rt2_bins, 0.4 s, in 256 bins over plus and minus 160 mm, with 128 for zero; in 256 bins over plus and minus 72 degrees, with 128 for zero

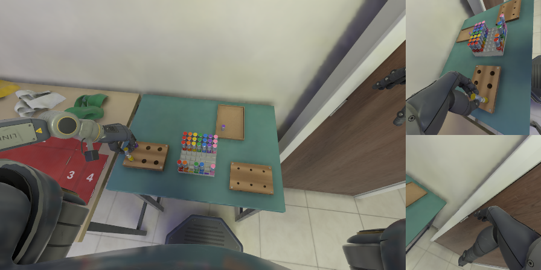R 452 -420 1211, 0 0 -100, 100 0 0, 96, tips 15 -12 123, 21 106 124, 4 106 125, -13 107 122, -28 104 102. L 349 322 966, -11 11 -99, -70 70 16, 8, tips 14 -35 124, 23 -59 125, 5 -58 125, -10 -43 56, -22 -42 51. Base. Head 7 59. Camera 100 8 1547, 51 6 -86, 12 -99 0

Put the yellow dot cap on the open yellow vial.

0 128 128 128 128 128 128 0 128 128 128 128 128 128 128 128 128 128 128 128 128 128 128 127 129 121 129 128 130 255 128 128 128 128 128 128 128 128 128 128 128 128 128 128 128 128 128 128 128 128
